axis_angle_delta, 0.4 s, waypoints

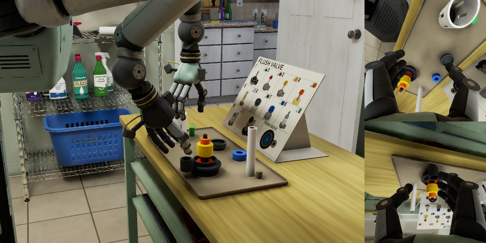R 389 -23 110, 49 20 -85, -46 88 -6, 53, tips 0 -36 145, 23 34 146, 0 34 147, -23 35 147. L 449 189 142, -3 -1 -100, 77 63 -3, 85, tips 0 54 145, 23 -50 147, 0 -49 146, -23 -49 146. Base. Camera 269 -998 469, 13 95 -29, 99 -13 -1

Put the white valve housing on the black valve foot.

right position: -0.4 2.8 -2.6; rotation: 0.62 -0.60 -0.51 9.0; gripper: 5.3; thumb: 0.0 -0.1 0.0; index: 0.0 0.0 0.0; middle: 0.0 0.0 0.0; ring: 0.0 0.0 0.0
left position: -1.9 12.1 -1.1; rotation: 0.05 -0.06 1.00 26.0; gripper: 8.1; thumb: 0.0 -0.4 0.0; index: 0.0 0.2 0.0; middle: 0.0 0.2 0.0; ring: 0.0 0.2 0.0
base: 0.0 0.0 0.0
